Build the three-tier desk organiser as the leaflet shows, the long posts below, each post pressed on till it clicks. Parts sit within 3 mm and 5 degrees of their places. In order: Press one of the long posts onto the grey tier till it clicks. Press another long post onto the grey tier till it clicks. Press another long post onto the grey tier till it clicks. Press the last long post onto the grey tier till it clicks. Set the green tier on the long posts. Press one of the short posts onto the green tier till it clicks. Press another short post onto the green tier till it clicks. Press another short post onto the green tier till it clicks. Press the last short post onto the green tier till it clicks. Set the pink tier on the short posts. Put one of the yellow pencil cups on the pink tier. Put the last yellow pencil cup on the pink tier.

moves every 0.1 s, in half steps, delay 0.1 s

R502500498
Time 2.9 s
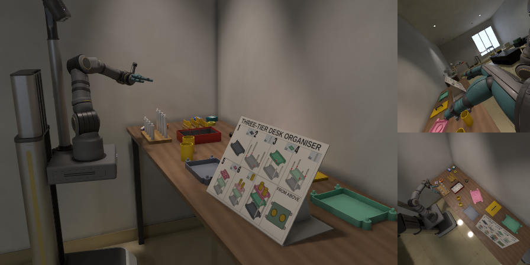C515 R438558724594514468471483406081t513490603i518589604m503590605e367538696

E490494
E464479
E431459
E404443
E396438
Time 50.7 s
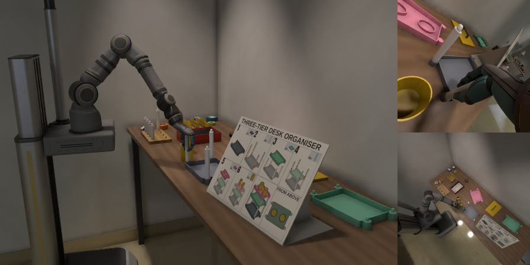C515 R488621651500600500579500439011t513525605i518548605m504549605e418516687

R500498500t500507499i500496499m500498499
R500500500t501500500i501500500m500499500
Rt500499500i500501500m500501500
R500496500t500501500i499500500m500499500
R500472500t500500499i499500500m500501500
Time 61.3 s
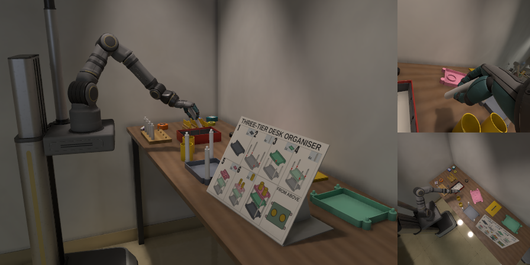C515 R499602709547587517577469444012t513525604i517549605m504548605e400517707

R588486374492522506500
R586488371488512513500
R583490368486506519500
R579496367484500525500
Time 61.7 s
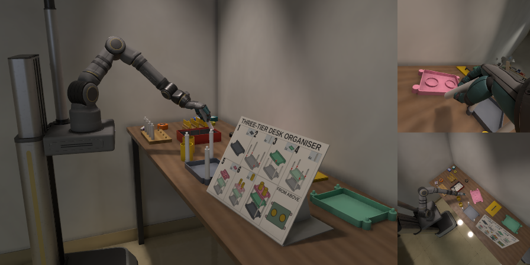C515 R512600689545589507571469437012t513525604i517549605m504548605e410520703

R574500364483496528500t501508498i500494498
R565504359485490531500t501509498i500493498m500497499
R558506355486488531500t501511497i500492497
R549510350491486531500
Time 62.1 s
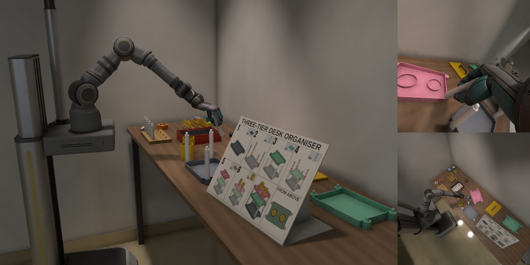C515 R523601668531595500577476440011t513525604i518549605m504548605e424520683

R543514348493488529500
R538518346496488528500i499493498
R531522347498488527500
R527526345499488523500t501509498i500494498
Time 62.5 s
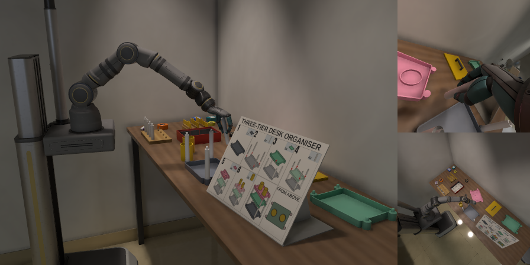C515 R530604645515599498583486446011t513525604i518549605m504548605e431526659

R523530346501490519500t501507498i500494498m500498499e522586390
R521536354501490517500e518602403
R517540365502492513500i499495498e518614420
R509542398503494509500e513600441
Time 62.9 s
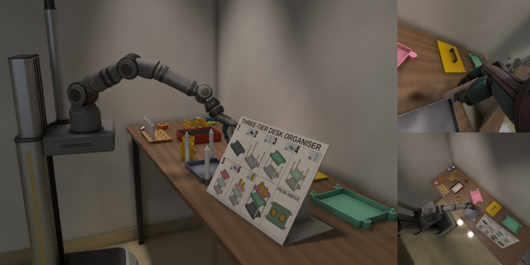C515 R534609622504600499587496451012t513524604i518549605m503548605e434541643

R504540430e508578461
R500530465501498502500
hold
hold
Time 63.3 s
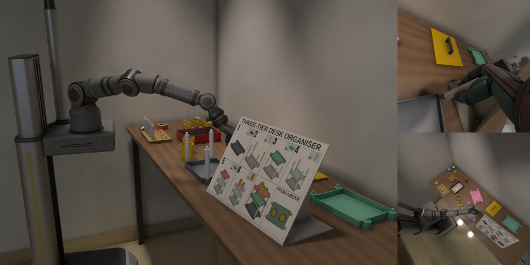C515 R534615610500600500588500453012t513524604i518549605m503548605e435551638

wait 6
R499500502
hold
hold
R499498502
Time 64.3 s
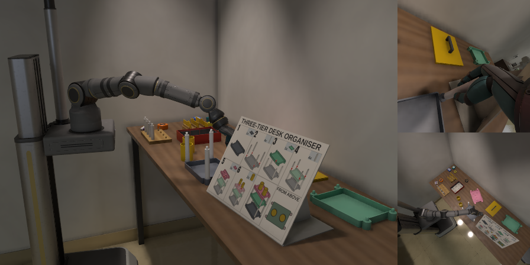C515 R534615610500600500588500453012t513524604i518549605m503548605e435551638

hold
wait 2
R502512501
R502524499
R502534499498500501500
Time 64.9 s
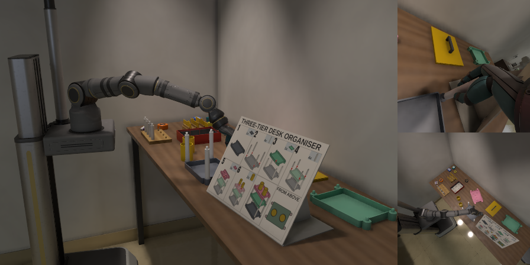C515 R534616611500600500588500453012t513524604i518549605m503548605e435552638

R500534500
R500534500
R500534500
R500534500
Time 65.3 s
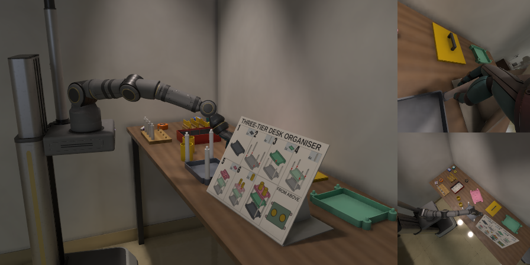C515 R535621610500600499588500453011t513524604i518549605m503548605e436555639

R500540500t501509498i500494498m500499500
R499536502t501511498
R499532502t501512497i500494498m500497499
R499518502
